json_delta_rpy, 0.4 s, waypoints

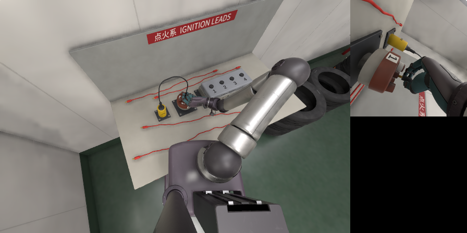R 484 76 139, 82 56 -15, -55 83 7, 10, tips 13 33 124, 24 57 126, 6 58 125, -10 43 56, -22 42 51. Base. Camera 2 151 837, 43 -1 -90, -2 -100 0

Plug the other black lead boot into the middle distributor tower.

{"arm": {"position": {"x": 0.3, "y": -1.7, "z": -7.8}, "rotation": {"roll": 0.7, "pitch": 1.1, "yaw": 0.1}, "grip": 0.00, "thumb": {"thumb_x": 7.1, "thumb_y": 23.4, "thumb_z": -8.5}, "index": {"index_x": -2.6, "index_y": -11.5, "index_z": -4.0}, "middle": {"middle_x": -0.9, "middle_y": -9.5, "middle_z": -4.0}, "ring": {"ring_x": -0.3, "ring_y": -0.6, "ring_z": 0.3}, "little": {"little_x": 0.4, "little_y": 0.0, "little_z": 0.0}}, "base": {"forward": 0.0, "left": -0.1, "turn_left": 0.0}}
